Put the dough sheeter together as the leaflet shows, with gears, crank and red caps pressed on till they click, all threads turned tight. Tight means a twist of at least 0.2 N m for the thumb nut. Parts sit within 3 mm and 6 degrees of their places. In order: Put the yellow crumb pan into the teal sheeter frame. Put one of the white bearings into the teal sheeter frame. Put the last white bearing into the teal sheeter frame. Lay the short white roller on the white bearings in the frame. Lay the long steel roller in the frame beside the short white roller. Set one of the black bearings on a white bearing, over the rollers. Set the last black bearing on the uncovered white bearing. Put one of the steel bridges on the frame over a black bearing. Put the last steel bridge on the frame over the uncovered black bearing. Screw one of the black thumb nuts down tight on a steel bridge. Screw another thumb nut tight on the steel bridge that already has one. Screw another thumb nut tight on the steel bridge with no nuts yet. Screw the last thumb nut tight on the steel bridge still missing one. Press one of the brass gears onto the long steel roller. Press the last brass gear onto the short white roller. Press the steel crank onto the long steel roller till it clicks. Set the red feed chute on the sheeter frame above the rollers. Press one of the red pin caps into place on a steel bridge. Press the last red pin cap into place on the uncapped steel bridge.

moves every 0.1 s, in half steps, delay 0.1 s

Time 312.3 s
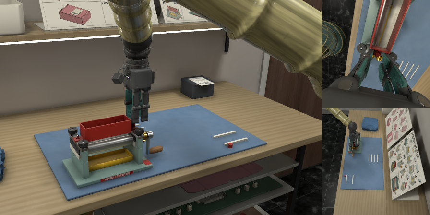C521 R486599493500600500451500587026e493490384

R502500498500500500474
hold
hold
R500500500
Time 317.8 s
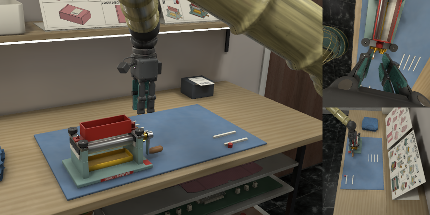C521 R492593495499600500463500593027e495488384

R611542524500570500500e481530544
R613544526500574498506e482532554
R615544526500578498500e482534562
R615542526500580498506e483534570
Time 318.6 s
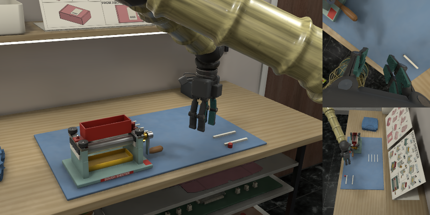C521 R540611506499600499566501576054e488500411

R597544522502556500500e508532594
R580542516500544500500e508528580
R551538509500530498500e508526557
R529532505500516498500e502522534
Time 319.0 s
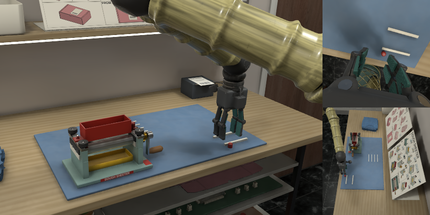C521 R560620511499600500591501541054e490507431

R510518501
R504506500502502500500
hold
R500498498
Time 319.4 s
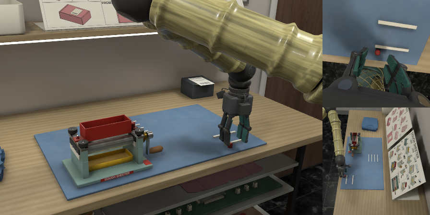C521 R564625512500600500594500534054e490510436

R498500498500498500477
R500512498
R500524498
R500528498
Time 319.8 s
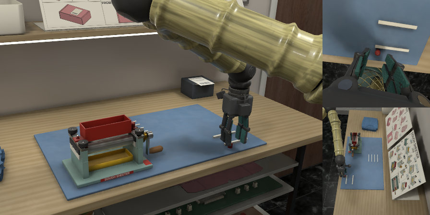C521 R564625512500600500594500534044e490510436

R500524500
R502514500
R500508498
R500502498
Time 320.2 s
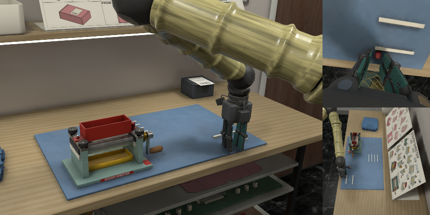C521 R564631512500600500594500534031e490512439

hold
R502498500500500500478
hold
hold
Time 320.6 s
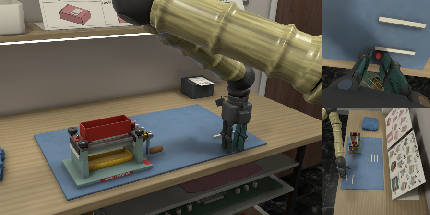C521 R564632511500600500594500534027e490512439

hold
hold
hold
R494482497500494500500e496496484
R483464494500484500500e492488467
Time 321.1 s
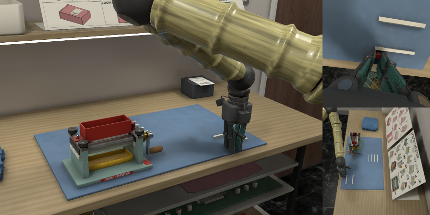C521 R564631511500600500594500535015e490512439

R466458485500468500500e491478449
R450458481500450500500e491474437
R433460477500434500500e492470422
R423460472500424500500e493468414
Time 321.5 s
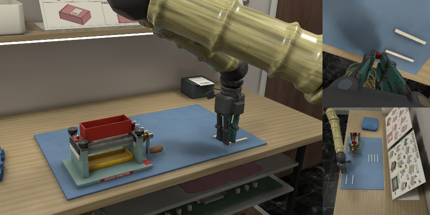C521 R555623509500600500580500560015e489508429

R422462470500420500500e497466418
R425464474500418500500e502466427
R429466475498418500500e507466435
R431468475498418500500e510466441
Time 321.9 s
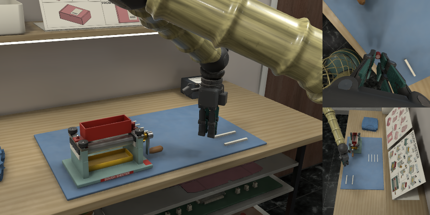C521 R541616503500600501539499592015e488501411

R433470477500418500500e512466444
R435468477500418502500e515464450
R437470478500418500500e517464456
R439470478500418500500e520462460
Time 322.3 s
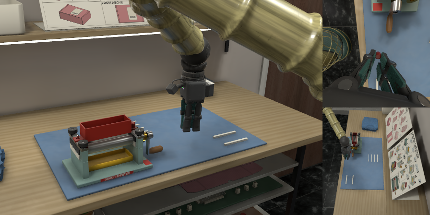C521 R525608498500600500472500596015e491494398

R439472478500420500500e520462464
R439472478500420500500e523462467
R442472480500418500500e523462473
R440472480500418502500e526462475
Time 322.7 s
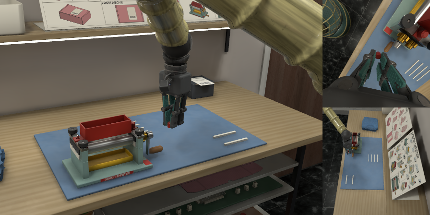C521 R511602493500600500422500562015e495486390

R439472478500418502500e526462479
R441472478500418500500e526462483
R441472478500418500500e529460487
R439472478500420500500e529462491
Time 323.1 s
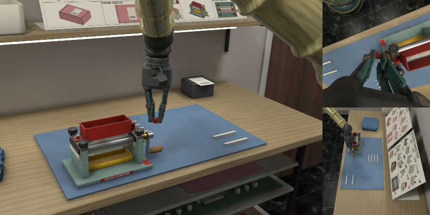C521 R499597489500600500400500506015e500478385

R439474478500420500500e527464493
R435476479500418500500e526466497
R435484477500418500500e523470504
R433488475500418500500e521472508
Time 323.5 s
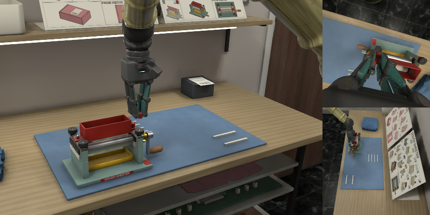C521 R487592485500600500411500454015e506471384

R431492475500418500500e519474512
R429494473500418500500e516480516
R427498472500418500500e512482521
R423498472500418500500e510486523
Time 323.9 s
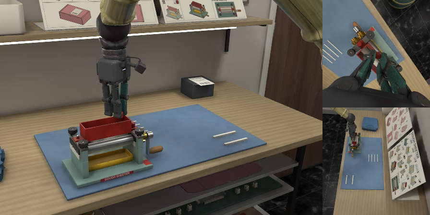C521 R470590478500600500461500408015e510466386

R418498470498420500500e507490527
R418500470498420502500e503494528
R421504472500426502500
R431510473500436502500
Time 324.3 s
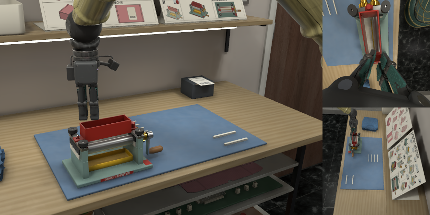C521 R455590473500600500513500401015e511464391

R450522479500454500500
R468532487500470500500
R485540494498486502500
R496538498498496502500e487516511
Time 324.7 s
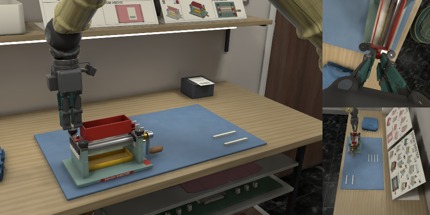C521 R442596468500600500549500413015e508466396

R502524500e490514501
Re496504498
hold
hold
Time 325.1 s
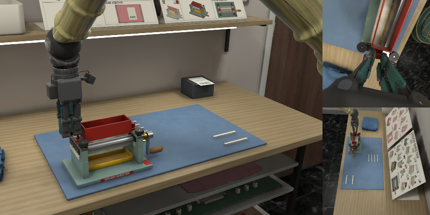C521 R442600468500600499549500413015e506469398

hold
hold
R502498500
R506500501
hold
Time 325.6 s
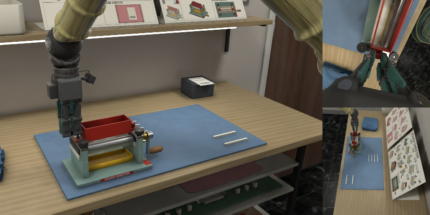C521 R442600468500600499549500413015e506469398

hold
R502502500
R502504500
R502506500
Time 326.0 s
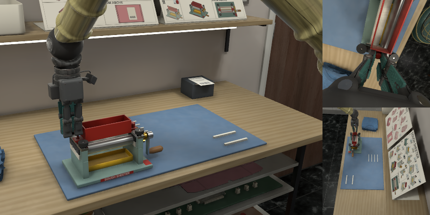C521 R443601469500600499549500413015e506468398

R500508498
R500510498
R500510498
R500512498
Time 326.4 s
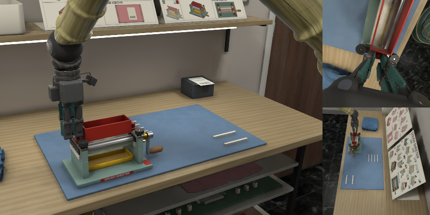C521 R443602469500600500549500413015e506469398

R500510500
R500506498
hold
hold
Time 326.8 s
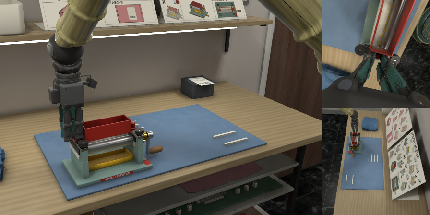C521 R443603469500600500549500413015e505470399

R500510500500500500500
R500514500
R500518500
R500522500
hold
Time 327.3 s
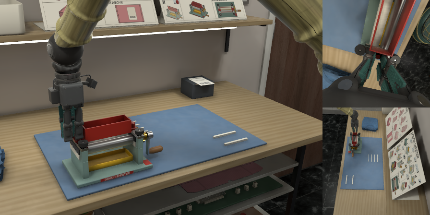C521 R443603469500600500549500413015e505470399

hold
hold
hold
R500508498
R500502498498500500511
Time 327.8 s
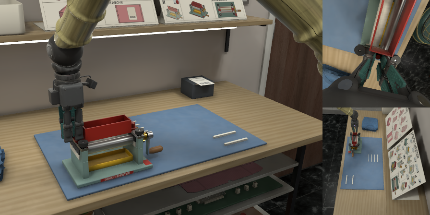C521 R443604469500600500549500413015e505471399

R500500500
hold
hold
R502496498
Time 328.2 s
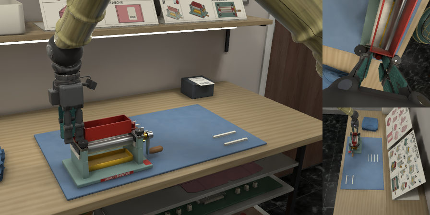C521 R443604469500600499549499413026e505470399

R500490498
R500482498
R502476498
R502476498
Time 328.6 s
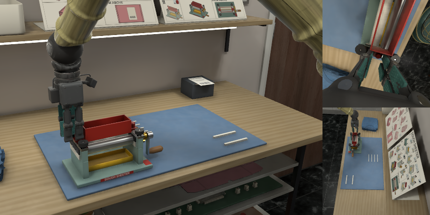C521 R443603469500600499549499413026e506469399

R502486500e503498490
R500496500e499502492
hold
R500498500500500500474
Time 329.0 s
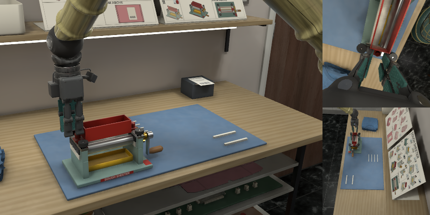C521 R443599469500600499549499413026e507468398

hold
hold
hold
hold
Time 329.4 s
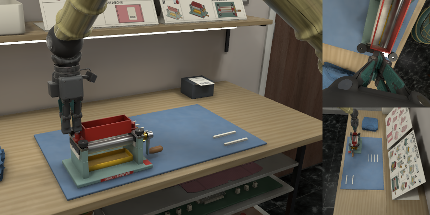C521 R443599469500600499549499413000e507468398

R502504500
R502508500
R500512500
R500512500
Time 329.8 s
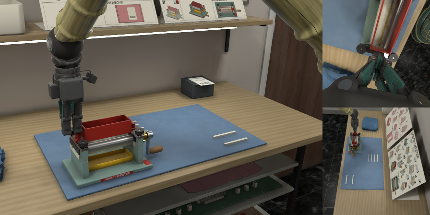C521 R443600469500600499549499413000e507468398

R500512498
R500516498
R500522498
R500524500
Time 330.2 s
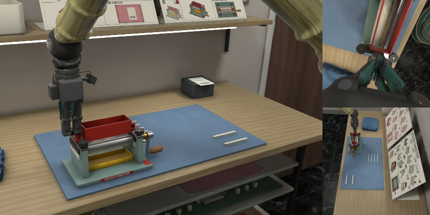C521 R443601469500600500549500413000e506469398

R500526500
hold
hold
R500514498
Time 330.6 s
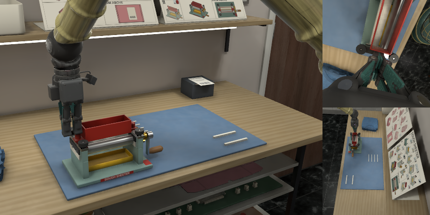C521 R443601469501600500549500413000e506469398

R500504498
R500496500
R500488498
R500486498
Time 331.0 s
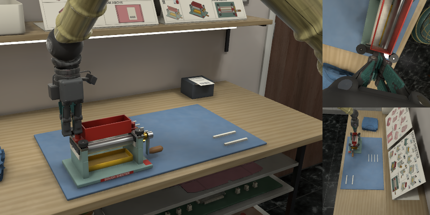C521 R443600469500600499549499413000e507469399

R500492498502500500526
hold
R500500500500500500500
hold
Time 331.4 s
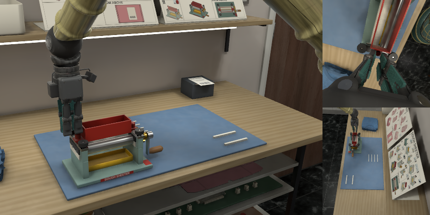C521 R443599469500600500549500413025e507468398

R502500500
R502510498e494508499
R500522498e490512501
R500522500e492510503
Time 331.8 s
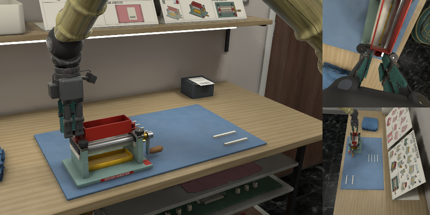C521 R443600469500600500549500413026e507468398

R500514500e496506502
Re498502500
hold
R502498498500500500483
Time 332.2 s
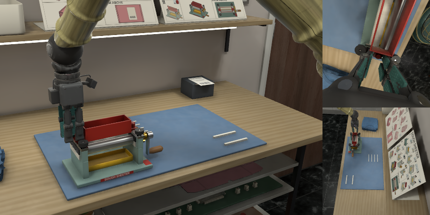C521 R443603469500600500549500413026e505470399

hold
R500500500
hold
hold
hold
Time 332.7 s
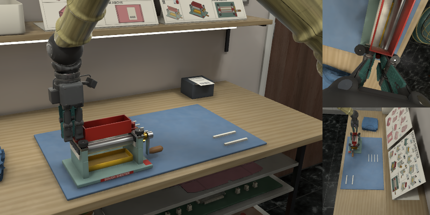C521 R443603469500600500549499413015e505470399

R500494500
R500488500
hold
R500486498
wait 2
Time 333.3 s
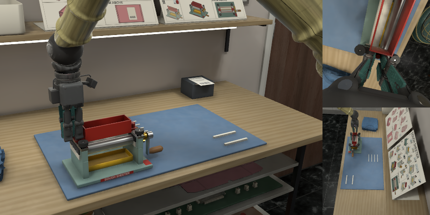C521 R443603469500600499549499413015e506470399

R500492498
R500498500502500502511
hold
R502500498500500500500
hold
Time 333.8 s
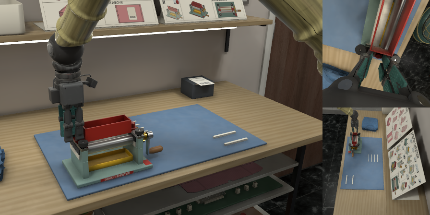C521 R443603469499600500549500413026e506469399

R500498500
R500478500
R502456498e514484484
R504444498e518478482
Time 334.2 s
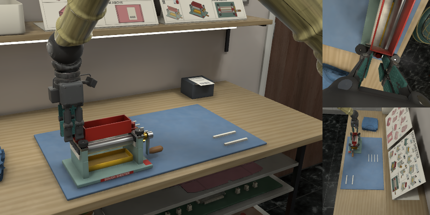C521 R443602469500600500549500413026e506469399

R506442495500500500532e520476484
R513434489e530466477
R526426479500500500540e541458466
R535424470500500498540
